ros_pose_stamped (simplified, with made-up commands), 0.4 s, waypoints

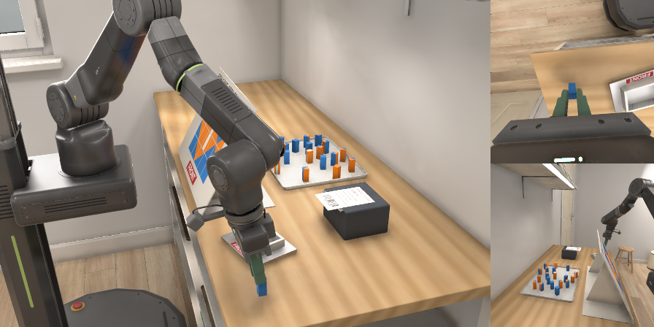R 365 -576 66, 15 -1 -99, 2 100 -1, 15. Base. Camera 163 -1298 650, 23 87 -43, 96 -27 -3
pose: {position: {x: 0.3646, y: -0.5759, z: 0.0661}, orientation: {x: 0.007, y: 0.997, z: -0.004, w: 0.076}}
gripper: {position: 0.0153}
base: {forward: 0.0000, left: 0.0000, turn_left: 0.000}

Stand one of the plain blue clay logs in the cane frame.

pose: {position: {x: 0.3808, y: -0.5167, z: 0.1220}, orientation: {x: -0.028, y: 0.997, z: 0.002, w: 0.077}}
gripper: {position: 0.0125}
base: {forward: -0.0001, left: 0.0000, turn_left: 0.000}
